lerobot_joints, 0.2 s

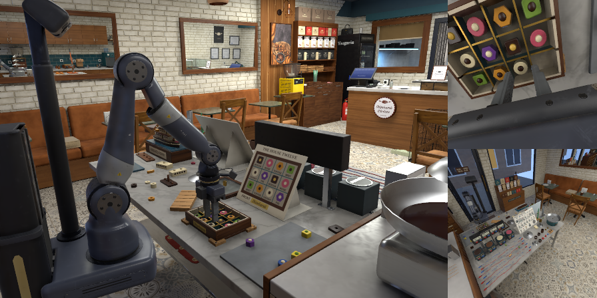R joints 0 22 115 0 43 -12, 378 1 61, 0 0 -100, 21 -98 0, 34. Torso joints 445. Base. Camera 19 -913 561, 40 88 -26, 91 -42 -3
{"j1.pos": -0.1, "j2.pos": 22.0, "j3.pos": 114.6, "j4.pos": 0.0, "j5.pos": 43.3, "j6.pos": -11.9, "grip.pos": 31, "t1.pos": 445.0, "forward.pos": 0.0, "left.pos": 0.0, "turn_left.pos": 0.0}

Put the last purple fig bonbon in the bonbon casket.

{"j1.pos": 3.9, "j2.pos": 21.7, "j3.pos": 111.4, "j4.pos": 0.0, "j5.pos": 46.8, "j6.pos": -14.4, "grip.pos": 31, "t1.pos": 445.0, "forward.pos": 0.1, "left.pos": -0.2, "turn_left.pos": 0.0}
